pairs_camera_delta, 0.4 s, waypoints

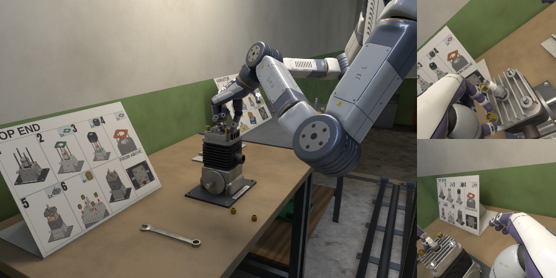R 102 -131 1166, -15 78 -61, -98 -5 18, 96, tips 15 -20 119, 21 114 120, 4 115 121, -13 115 118, -28 112 97. L 53 -31 973, 0 96 30, 90 12 -41, 7, tips 12 -31 125, 18 -62 126, 7 -45 71, -10 -41 62, -22 -41 56. Base. Camera 469, 0 -96 -29

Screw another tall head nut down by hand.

R: position x=+0 y=+0 z=+0 thumb thumb_x=+1 thumb_y=+0 thumb_z=+0 index index_x=+0 index_y=+0 index_z=-1 middle middle_x=+0 middle_y=+0 middle_z=+0 little little_x=+0 little_y=+0 little_z=+0 | L: position x=+0 y=+0 z=+0 grip=-7 thumb thumb_x=+1 thumb_y=-15 thumb_z=-4 index index_x=+0 index_y=+16 index_z=-4 middle middle_x=+0 middle_y=+0 middle_z=-1 ring ring_x=+0 ring_y=+0 ring_z=+0 little little_x=+0 little_y=+0 little_z=+0 | base forward=+0 left=+0 turn_left=+0.0
